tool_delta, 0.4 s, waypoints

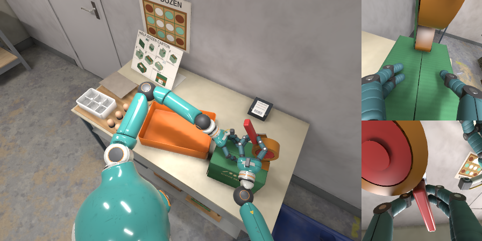R 298 735 410, 31 -17 94, -88 34 35, 16, tips 0 -17 144, 12 14 145, -12 18 146. L 268 895 428, 74 57 -36, -35 -14 -93, 72, tips 0 46 146, 12 -45 147, -12 -42 146. Base. Camera 1117, 0 83 56, 100 1 0

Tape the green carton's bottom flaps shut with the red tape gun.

R506500501500501503485t500525487i500486494m500479491 L516480499481495435511t500504500i500497500m500490501 B500500500
